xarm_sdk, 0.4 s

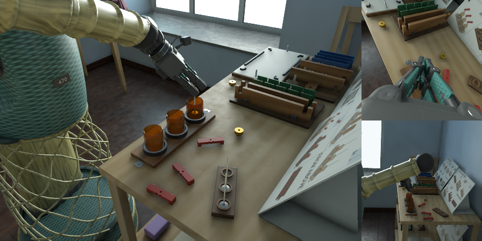R 575 192 924, 49 40 -77, 64 -77 0, 2. Camera 953 -481 1343, -45 68 -57, 85 53 -4
arm.set_servo_cartesian([575.5, 192.0, 923.9, -179.9, -39.4, 39.5])
arm.set_gripper_position(14)

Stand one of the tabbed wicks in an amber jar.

arm.set_servo_cartesian([575.0, 191.5, 911.1, -179.9, -39.3, 39.4])
arm.set_gripper_position(1)
